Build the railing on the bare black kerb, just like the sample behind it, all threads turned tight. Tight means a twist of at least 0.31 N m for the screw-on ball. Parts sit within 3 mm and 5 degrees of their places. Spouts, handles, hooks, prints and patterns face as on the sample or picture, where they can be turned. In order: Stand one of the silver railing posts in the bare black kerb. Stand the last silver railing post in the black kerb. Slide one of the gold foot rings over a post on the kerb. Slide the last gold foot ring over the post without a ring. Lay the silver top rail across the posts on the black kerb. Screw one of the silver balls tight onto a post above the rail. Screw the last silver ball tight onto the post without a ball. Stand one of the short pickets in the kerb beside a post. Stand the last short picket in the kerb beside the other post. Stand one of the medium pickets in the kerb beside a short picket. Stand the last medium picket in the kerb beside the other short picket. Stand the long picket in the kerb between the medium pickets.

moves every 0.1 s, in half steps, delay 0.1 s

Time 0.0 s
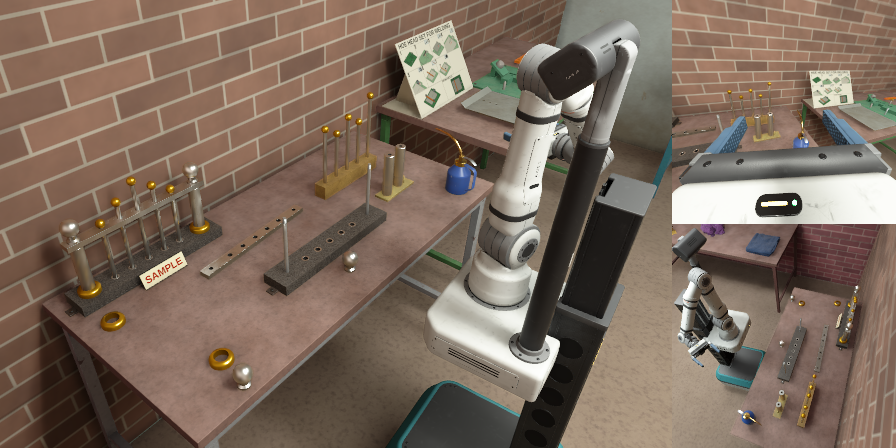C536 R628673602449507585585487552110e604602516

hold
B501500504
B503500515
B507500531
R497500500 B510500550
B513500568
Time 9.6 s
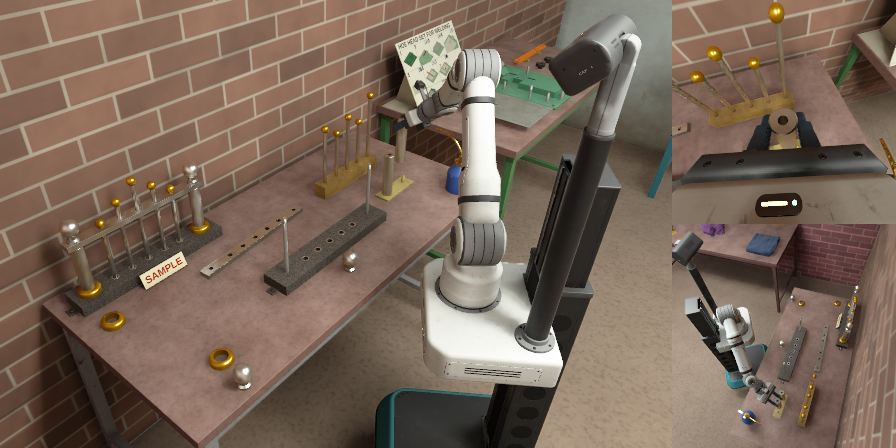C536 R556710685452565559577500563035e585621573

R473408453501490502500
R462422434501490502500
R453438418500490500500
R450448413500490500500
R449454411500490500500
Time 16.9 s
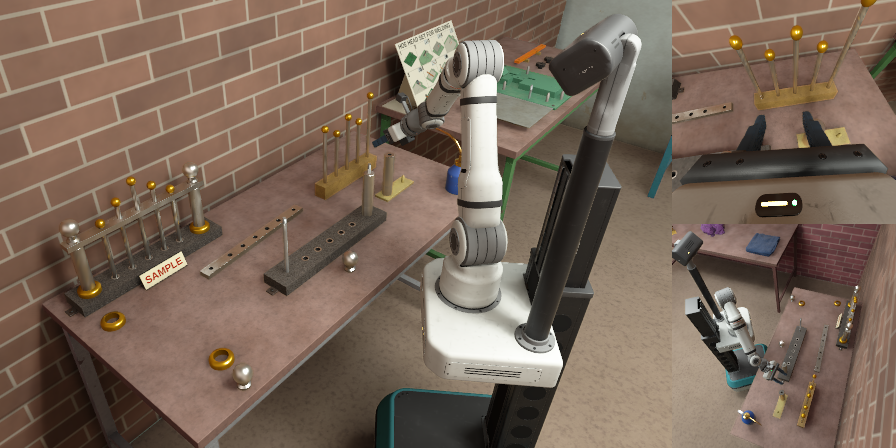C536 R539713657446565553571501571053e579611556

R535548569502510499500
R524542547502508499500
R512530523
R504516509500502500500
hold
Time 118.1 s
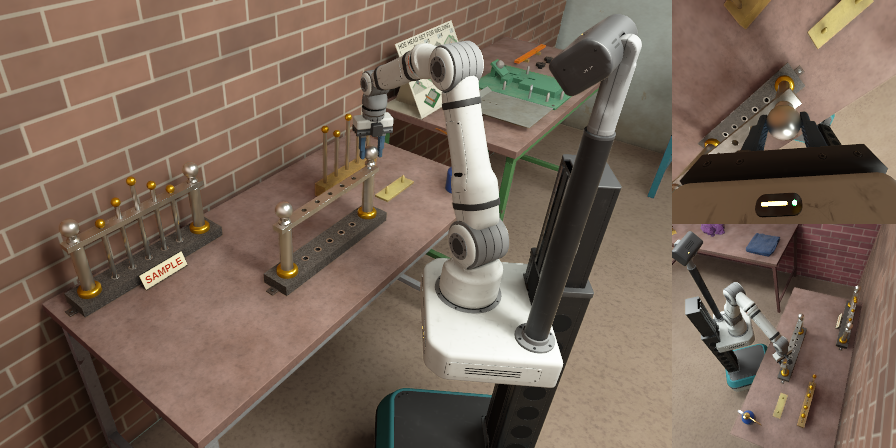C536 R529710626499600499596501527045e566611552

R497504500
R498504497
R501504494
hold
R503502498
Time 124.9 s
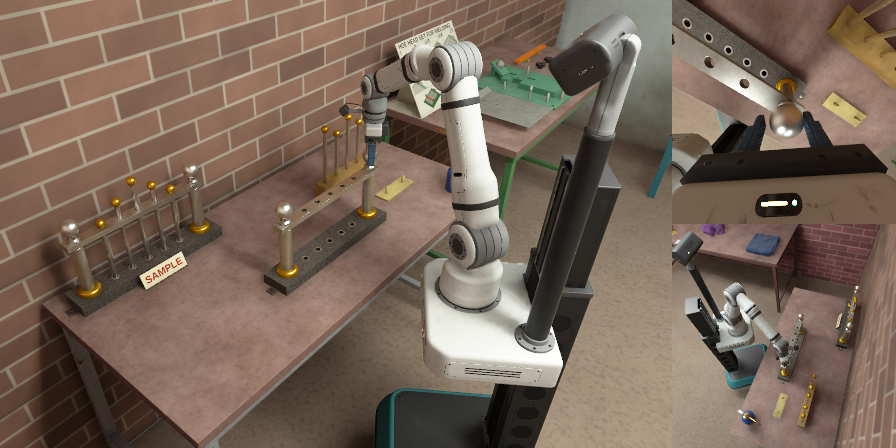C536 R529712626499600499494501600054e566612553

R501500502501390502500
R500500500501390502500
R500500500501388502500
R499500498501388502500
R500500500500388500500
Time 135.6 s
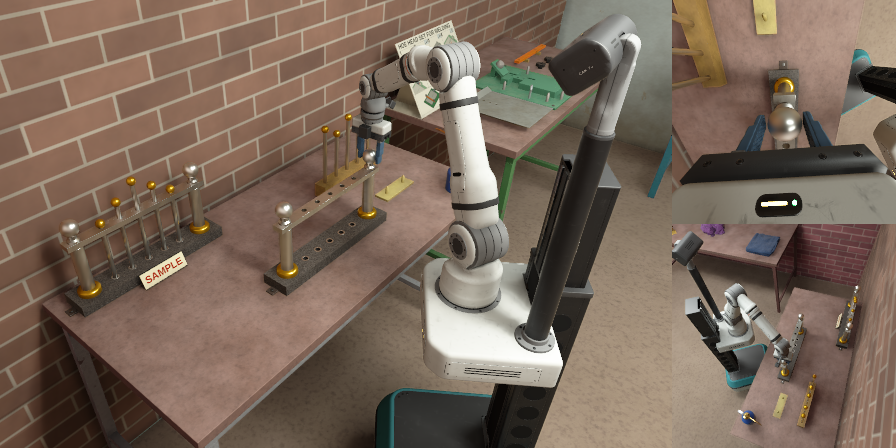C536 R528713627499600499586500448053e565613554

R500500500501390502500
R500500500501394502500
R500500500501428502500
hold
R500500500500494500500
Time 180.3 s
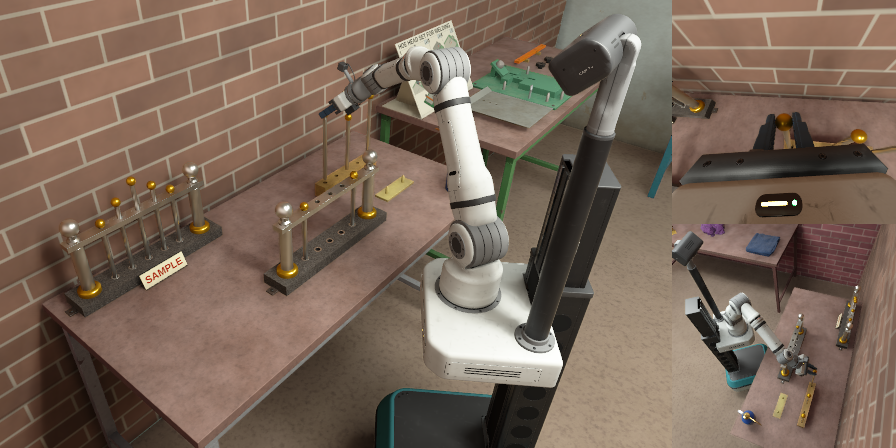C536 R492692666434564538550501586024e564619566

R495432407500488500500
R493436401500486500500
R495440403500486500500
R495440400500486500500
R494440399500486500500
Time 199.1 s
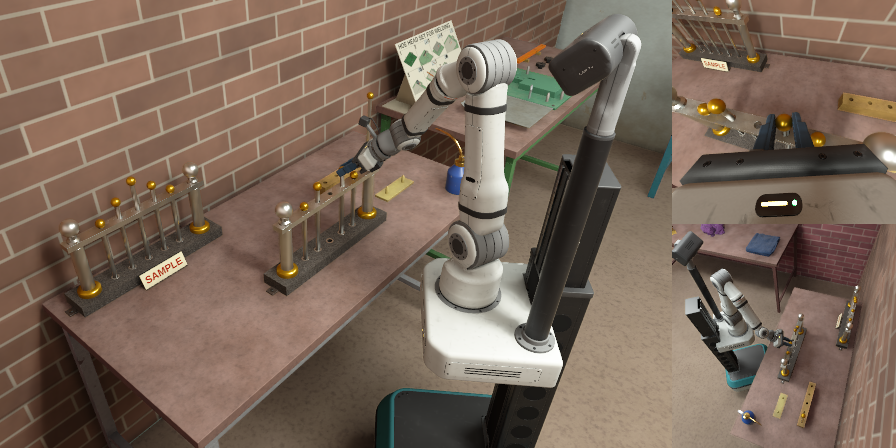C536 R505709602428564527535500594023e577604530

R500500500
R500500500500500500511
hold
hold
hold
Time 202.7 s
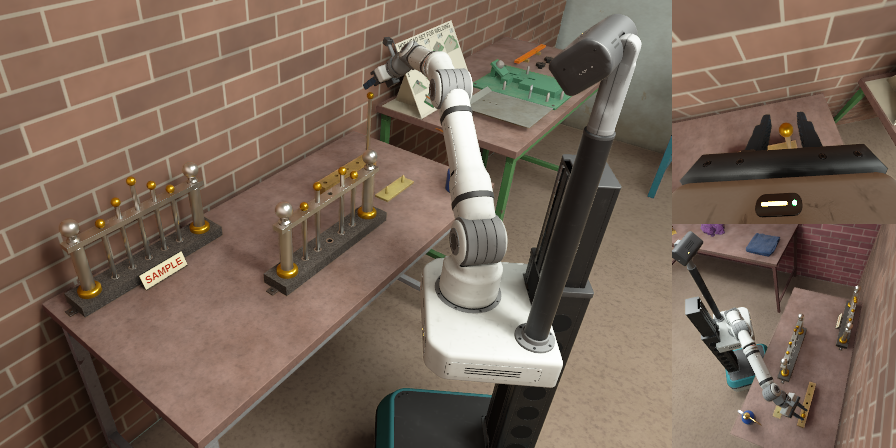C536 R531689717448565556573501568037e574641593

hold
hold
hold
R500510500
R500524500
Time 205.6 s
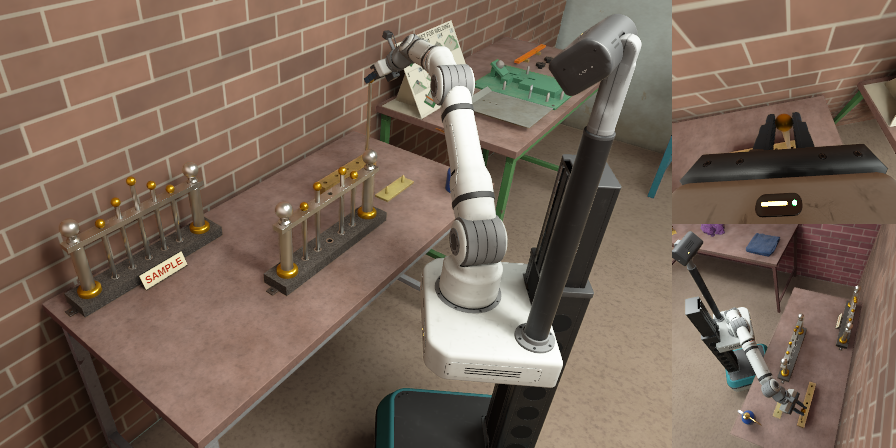C536 R530681712447564555572500569024e575636588

R472442402500488500500
R472448402500488500500
R471450401500486500500
R472450399500486500500
R471450401500488500500
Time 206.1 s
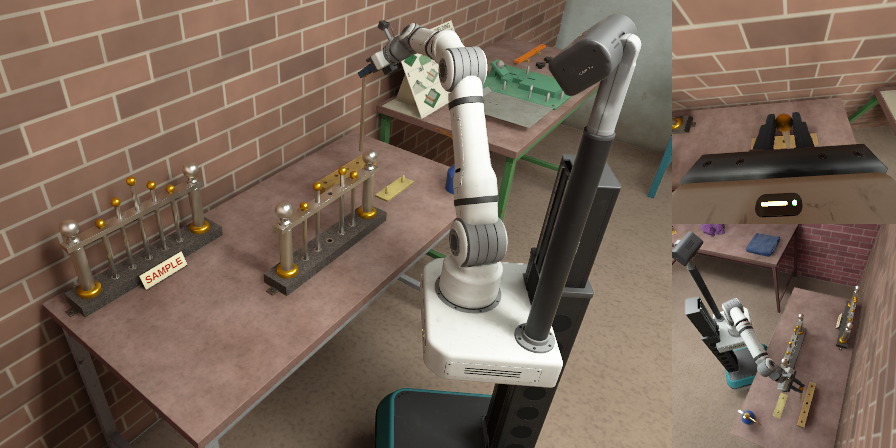C536 R523667687441564549564500577024e575619568

R472450399499488498500
R472450399497486500500
R471450401498486501500
R471450401500486500500
R471450401500488500500
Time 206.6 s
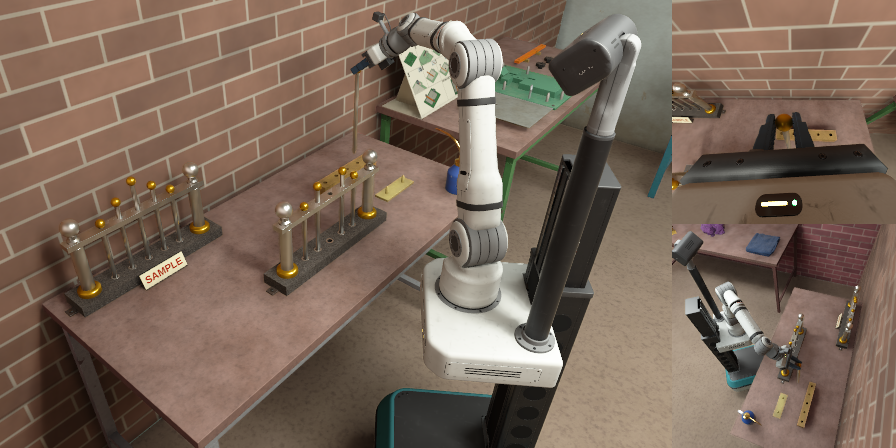C536 R516655661436564542555500584024e576608548

R472448399500488500500
R472450399500488500500
R472450399500486500500
R472450399500486500500
R473450401500486500500
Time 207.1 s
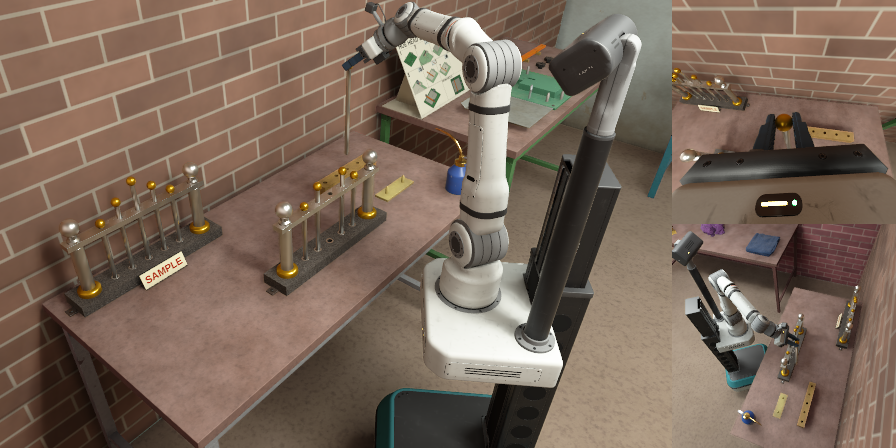C536 R508642635432564535545500589024e580603528

R472450399500488500500
R472452399500488500500
R470462396500486500500
R471478395498486501500
R474510405498488501500
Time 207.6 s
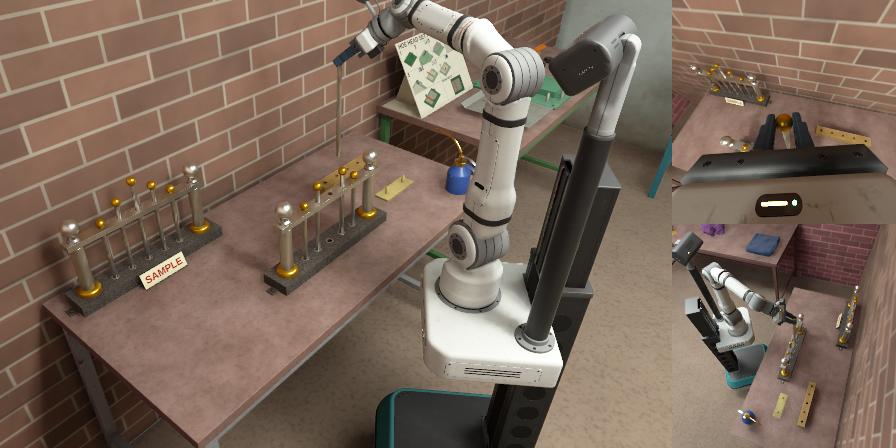C536 R501630609429565527535499594024e586602512

R477542420500488500500
R484572447500488500500
R492582471500490500500
R497568490500494500500
R499544496499496498500
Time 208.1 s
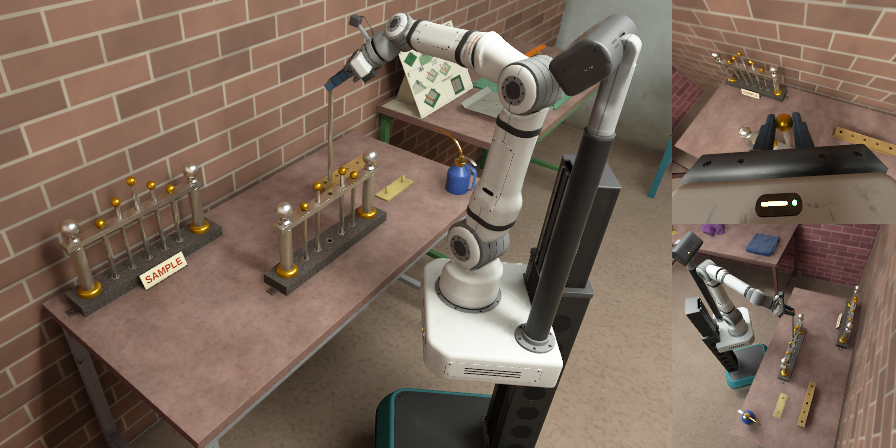C536 R496642592426564520525500597024e592603504

R502520499
hold
hold
hold
R500506500
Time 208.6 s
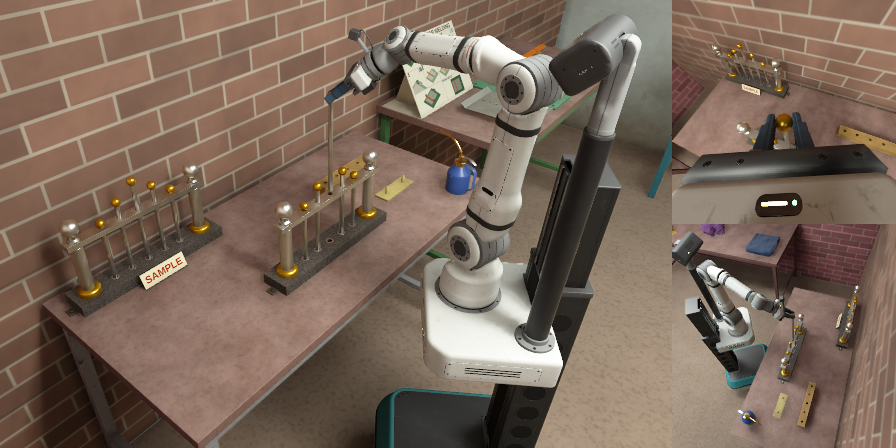C536 R496648591426565518524500597024e592603504

R500514500
R499522498
R500526500
R500542500
R500556500
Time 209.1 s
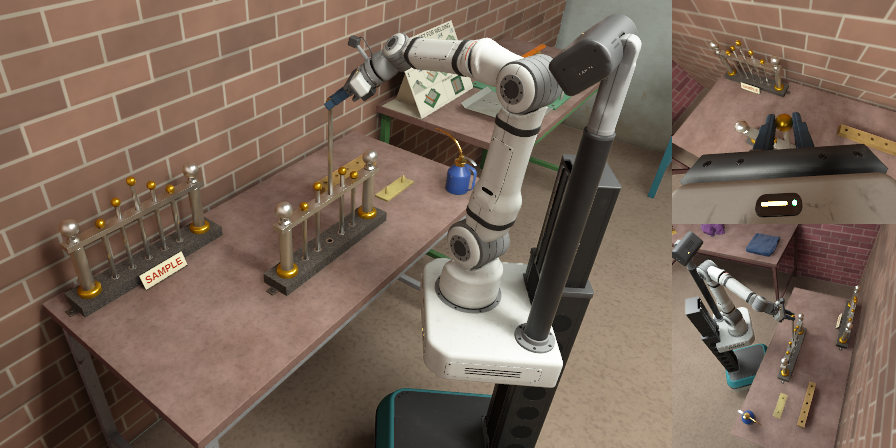C536 R496653591426565518524500597024e591603505

R500566500
R500568500
R500570500
R500570500
R502570499
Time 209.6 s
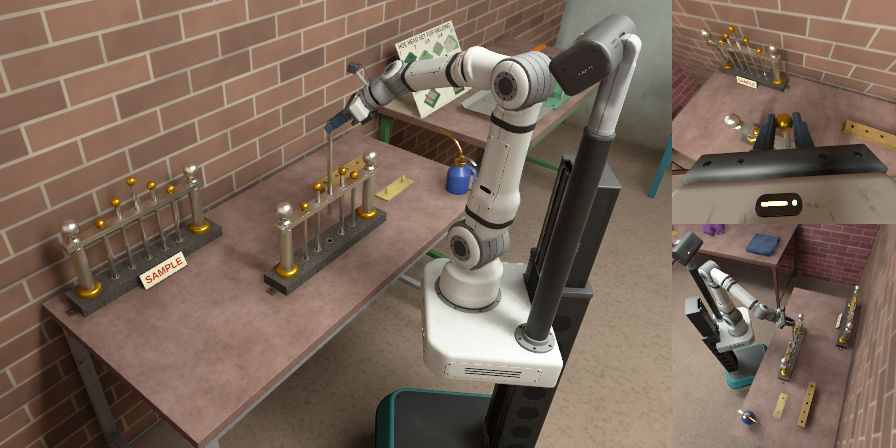C536 R496670591426565518524500597024e589602508

R502570499
R500570500
R500566500
R500554500
R503536500
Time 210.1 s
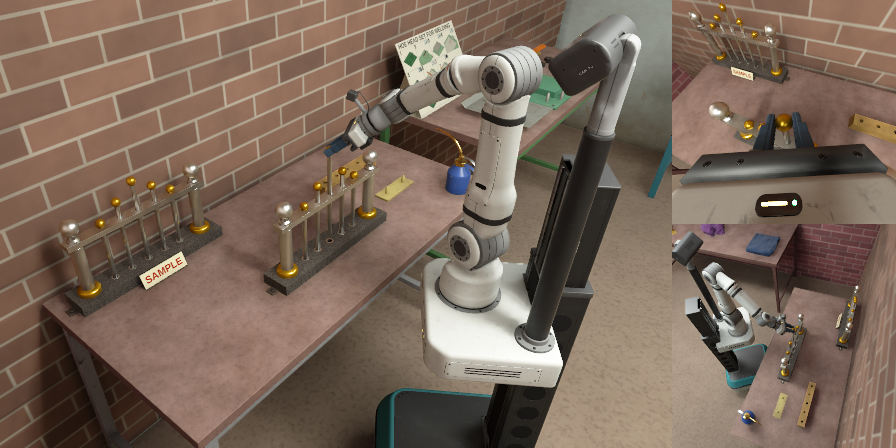C536 R496688591426565518524500597024e585602514

R502518499
R500506500
hold
hold
hold
hold
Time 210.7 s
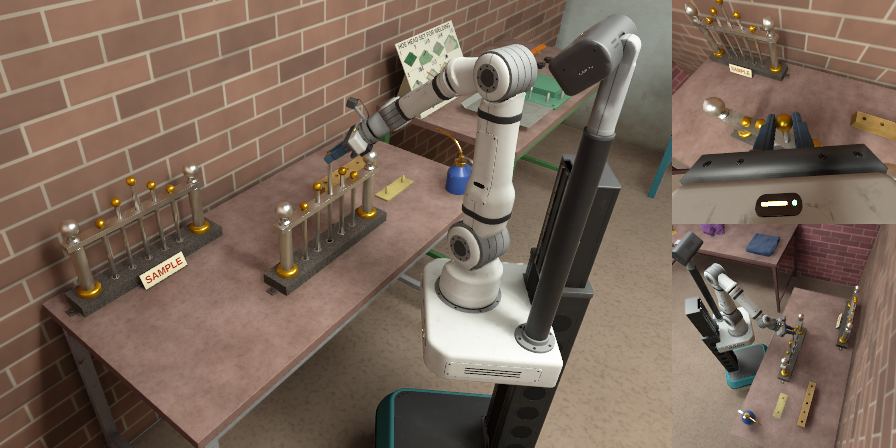C536 R496691591426565518524500597024e583602517

R500502500
R500506500
R502510499
R502512499
R500512500
R500512500
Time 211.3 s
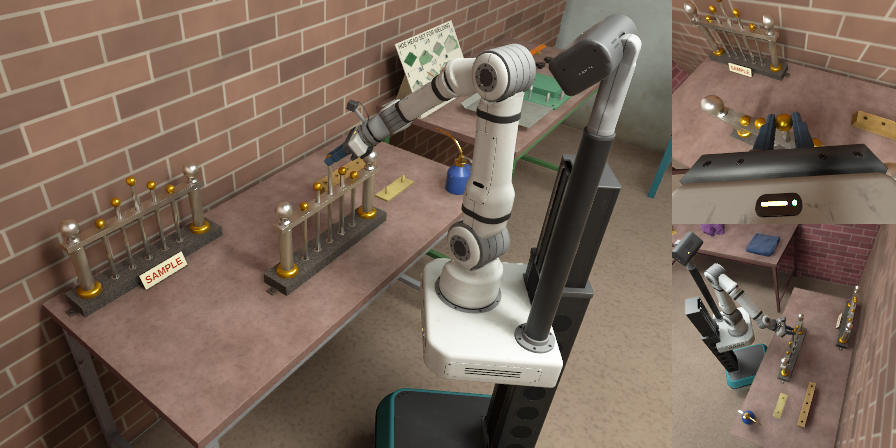C536 R496694591426565518524500597024e582602518

R500512500
R500512500
R500510500
R500510500
R500512500
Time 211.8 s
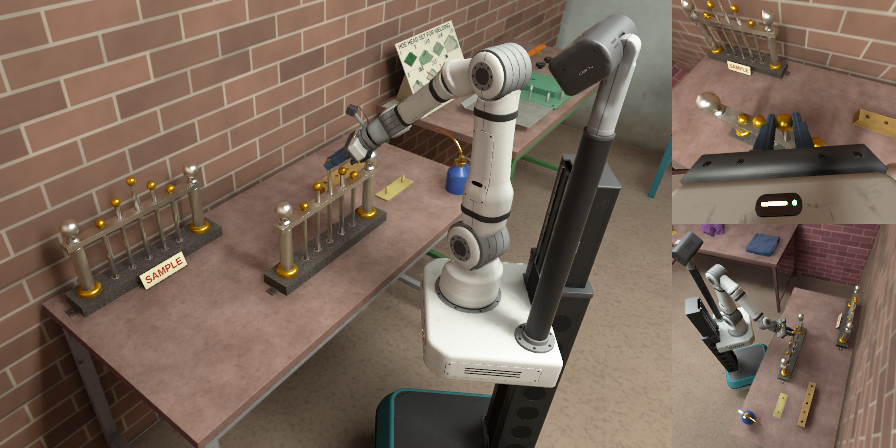C536 R496697591426565518524500597024e581602520

R500512500
R500508500
hold
R502500499
hold
R500500500500500500510
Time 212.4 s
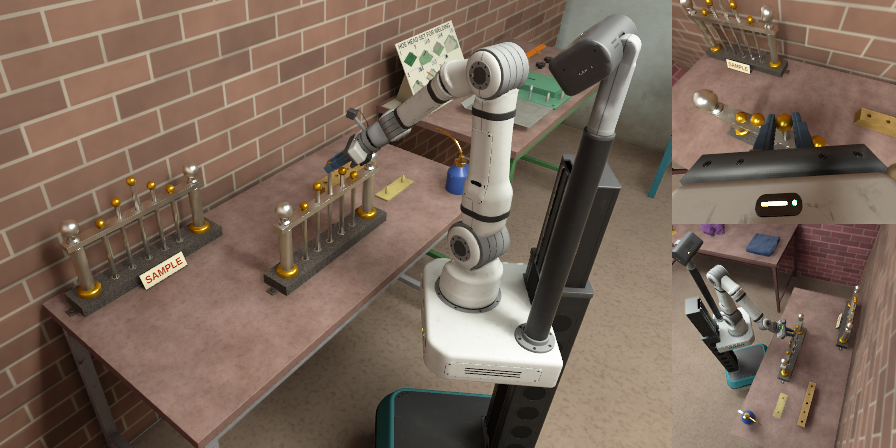C536 R496699591426565518524500597024e580602521

hold
hold
hold
hold
hold
hold
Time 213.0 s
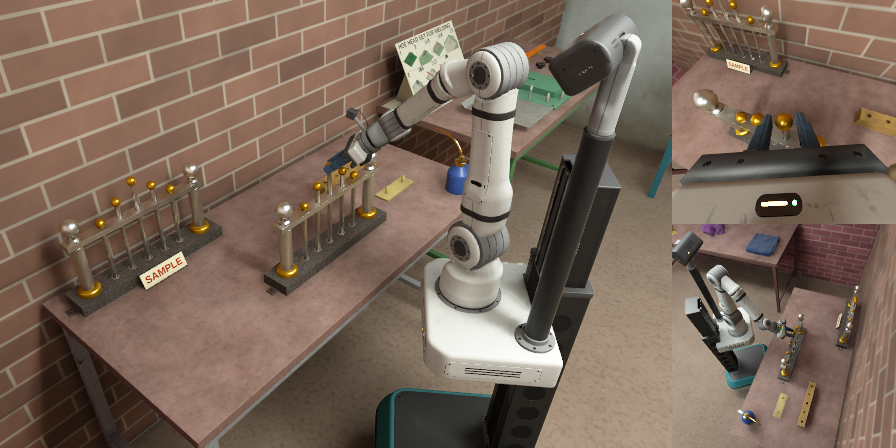C536 R496699591426565518524500597034e580602521

hold
hold
hold
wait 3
R500488500500500500540
R503476500500500500540
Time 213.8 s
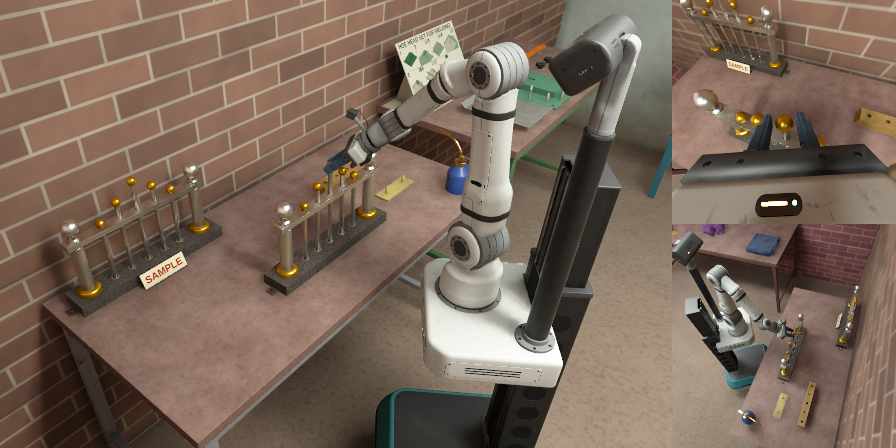C536 R496699591426565518524500597034e580602521

R512454496500500500540
R524438495500500500540
R542428490500500500540
R557430486500500500540
R560436484500500500539
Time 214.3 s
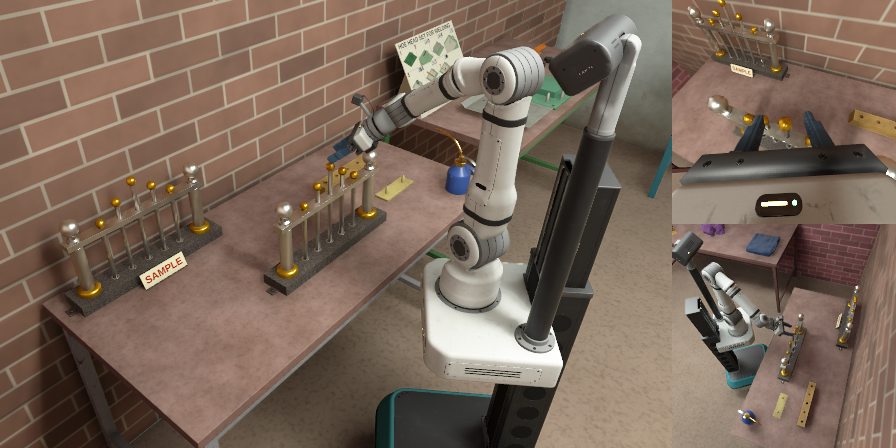C536 R501687590426565518524500597061e586602512

R554444486
R540458491
R525474494
R510488497
hold
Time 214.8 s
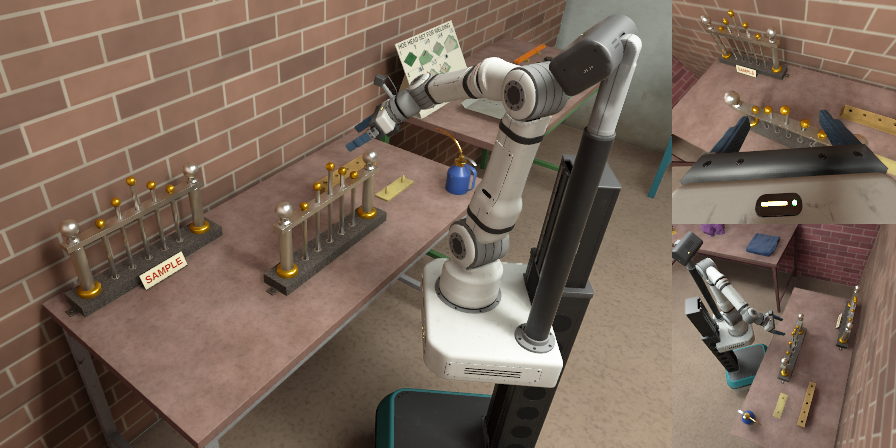C536 R513674587426565518524500597100e592604498

hold
hold
R500500500
hold
hold
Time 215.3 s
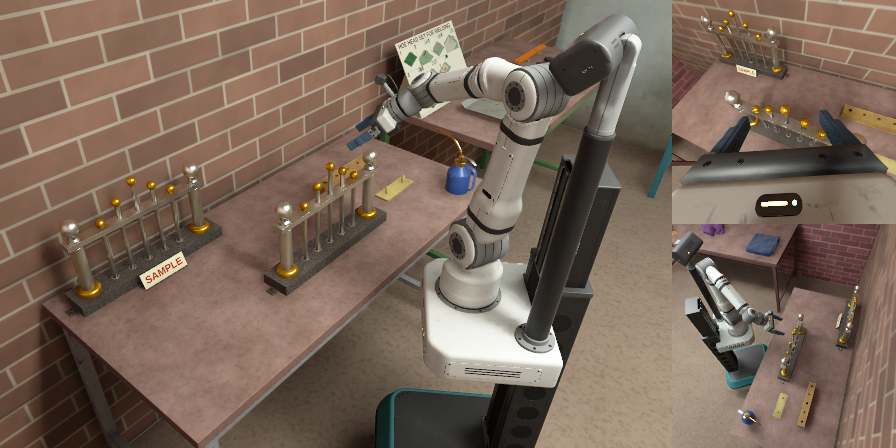C536 R513674587426565518524500597100e593604497

hold
hold
hold
hold
hold
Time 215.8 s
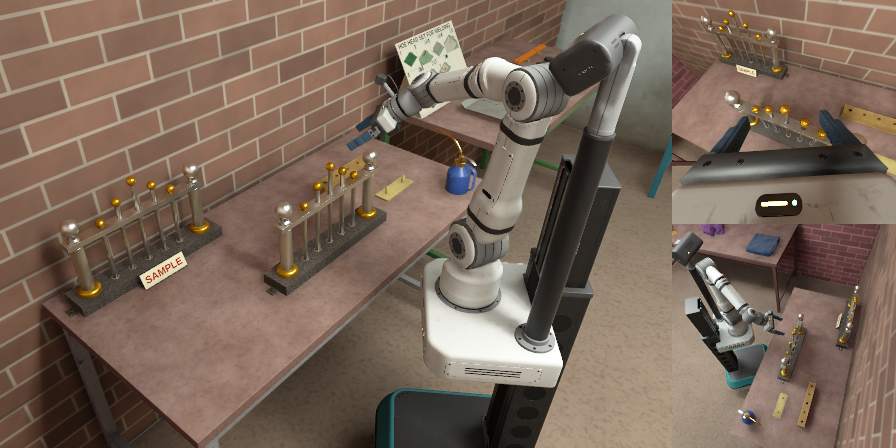C536 R513674587426565518524500597100e593604497

done
